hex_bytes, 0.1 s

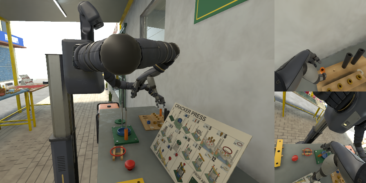R 35 135 625, 0 100 0, -90 0 43, 96, tips 15 -13 123, 21 106 124, 4 106 125, -13 107 122, -28 103 103. L 225 363 1275, 7 88 -46, -99 0 -16, 22, tips 15 -21 124, 15 -73 125, 6 -44 74, -10 -40 66, -21 -39 60. Base. Camera 466, 0 17 98, 100 -1 0

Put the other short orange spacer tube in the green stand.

8008008008008008000008008008008008008008008008008008008008008008007ED7F983F800800800C5A800800800800800800800800800800800800800800800800800800
